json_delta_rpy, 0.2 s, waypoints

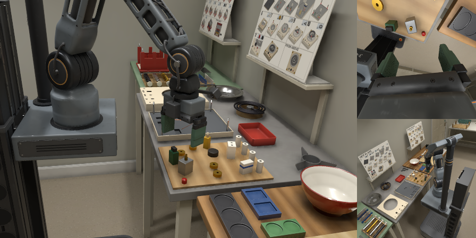R 346 -242 142, 0 0 -100, 56 -83 0, 94. Base. Camera 184 -964 501, 19 90 -40, 98 -18 5

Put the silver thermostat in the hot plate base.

{"arm": {"position": {"x": 2.1, "y": 2.1, "z": -8.1}, "rotation": {"roll": 0.0, "pitch": -0.4, "yaw": 0.2}}}
